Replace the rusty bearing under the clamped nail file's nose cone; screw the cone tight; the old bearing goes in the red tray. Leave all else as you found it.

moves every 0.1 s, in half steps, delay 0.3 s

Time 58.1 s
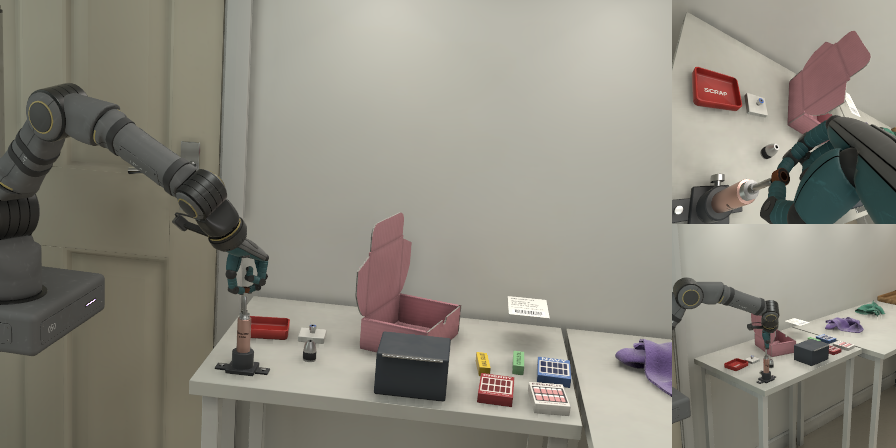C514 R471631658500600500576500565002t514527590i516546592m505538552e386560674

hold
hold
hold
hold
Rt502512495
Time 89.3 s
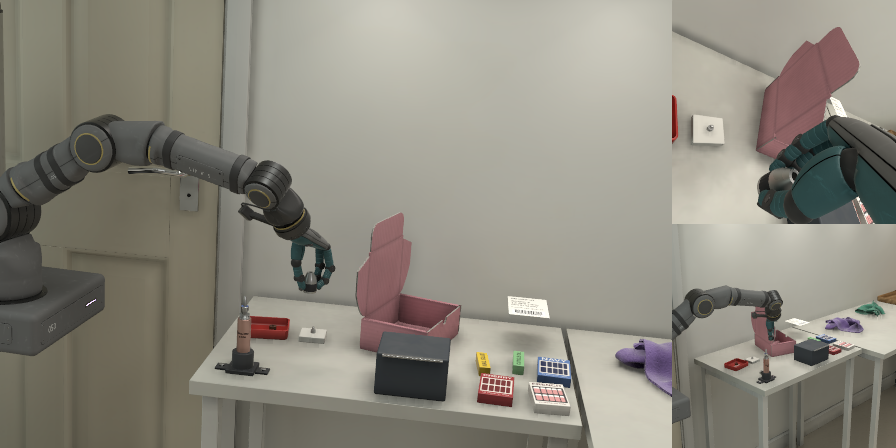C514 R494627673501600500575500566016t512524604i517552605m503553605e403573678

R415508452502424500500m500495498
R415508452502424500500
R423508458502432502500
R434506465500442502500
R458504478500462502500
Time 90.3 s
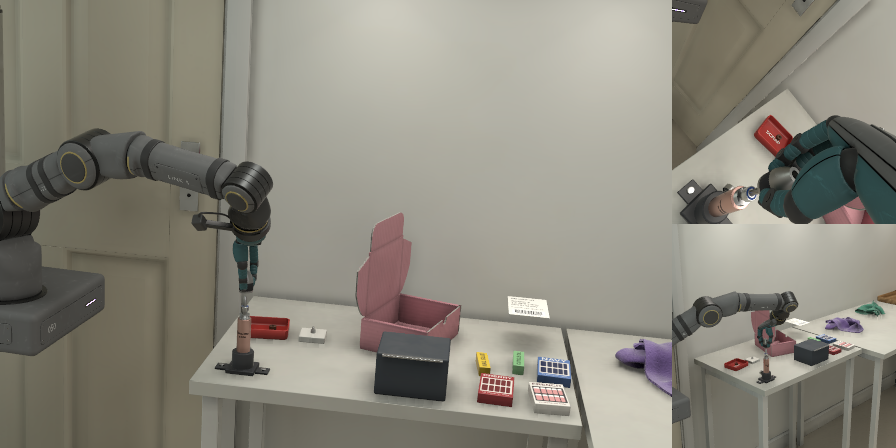C514 R469627659500600500505500600016t513525604i518552606m503553605e401579668

R500508500
R500520500
R500532500
R500538500
R500536500
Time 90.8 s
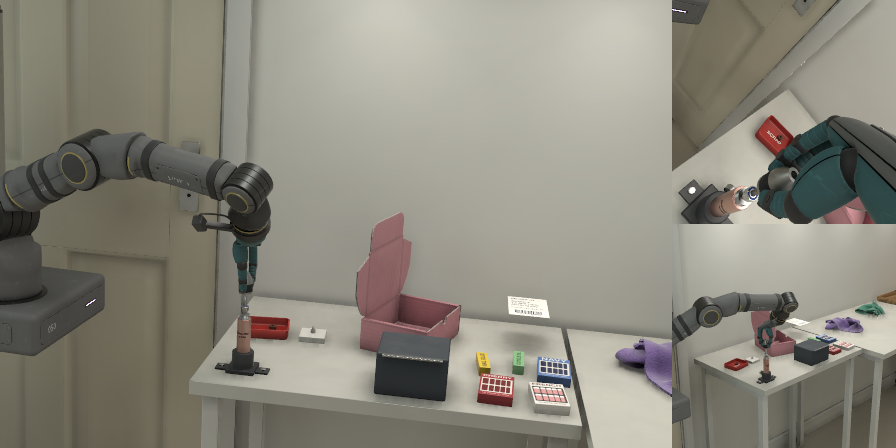C514 R469628659500600500505500600016t512524604i518552606m504553605e401579668

R500532500
R500526500
R500524500
R500518500
hold
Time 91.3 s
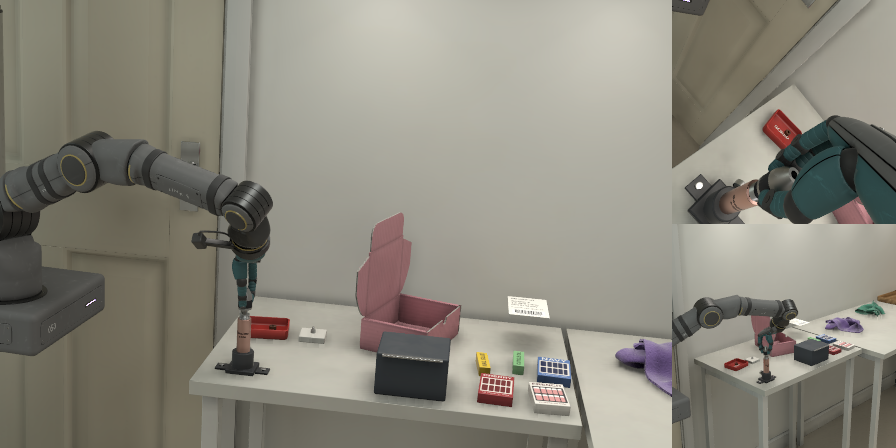C514 R469635659500600500505500600016t512524604i518552606m504553605e401580667

R500504498
hold
hold
R500502500
R500504500t502512497i499492497
R500506500500506500500t502514496i499491496m500496498
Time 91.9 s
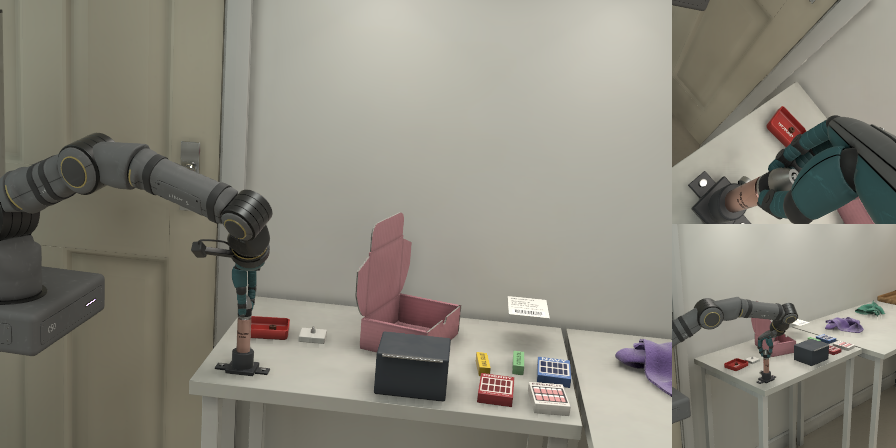C514 R469638659500600500505500600016t513524604i518552606m504553605e402581667

R500506498500514500500t502515495i499490496
R500506500500534500500
R502506500500554500500
R502504500500584500500t502515496
R502504500500606500500
R502504500500622500500
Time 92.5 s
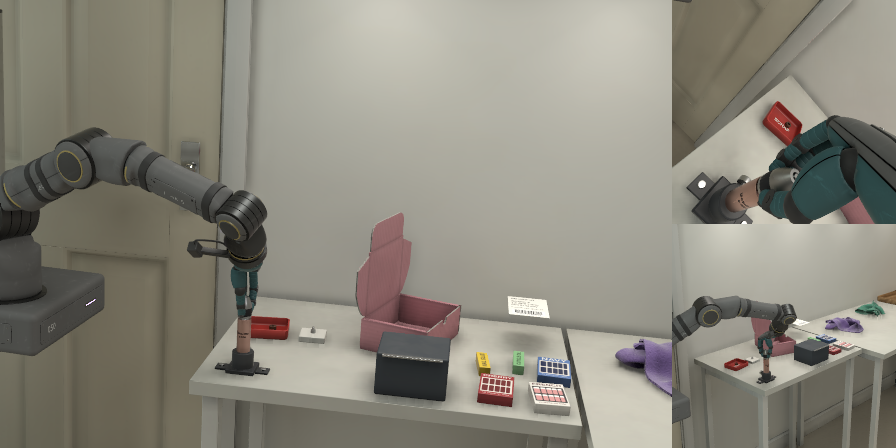C514 R469638659500600500520500598016t513524604i518551605m504553604e398576667

R502504500500628500500
R502504500500630500500
R502504500500630500500
R502506498500626500500
R500506498500622500500
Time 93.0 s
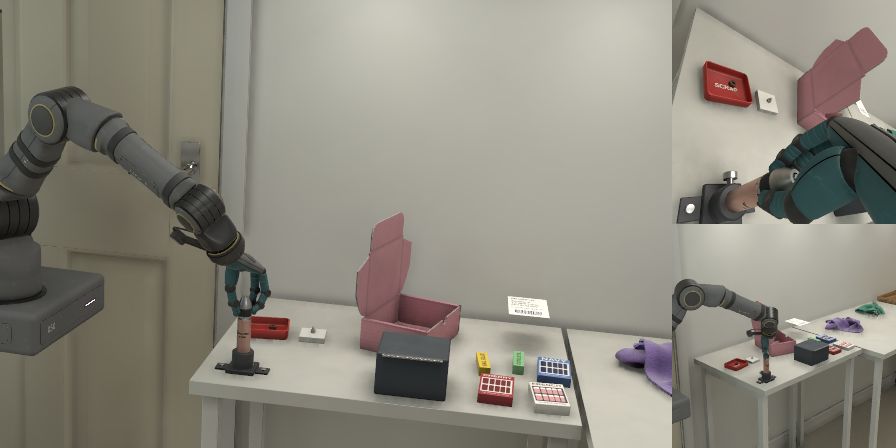C514 R470638659500600500586500551016t512524604i518551605m504553604e386559676

R500506498500612498500
R502506498500604498500
R502506498500600498500e537512619
R502506498500604500500
R502504498498612500500
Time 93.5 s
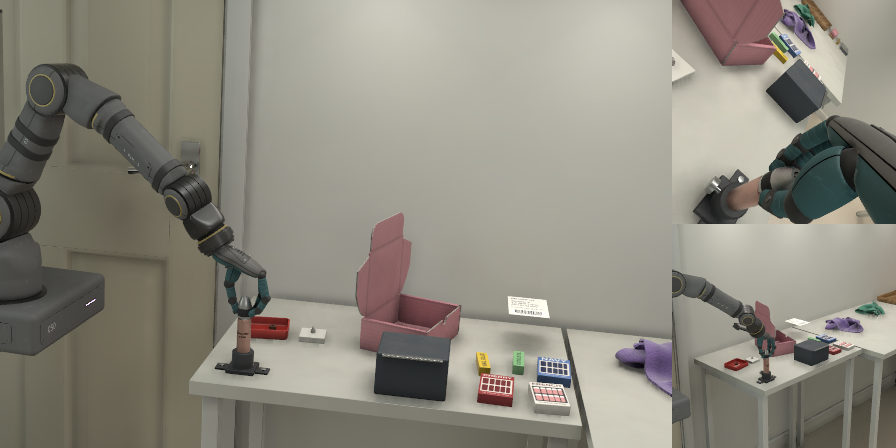C514 R470639659499600501595501469016t512524604i518552605m504553604e383553693

R503500497496620499500
R503498497496624499500
R501498496496628499500
R501500496498630500500
R500500498498630502500
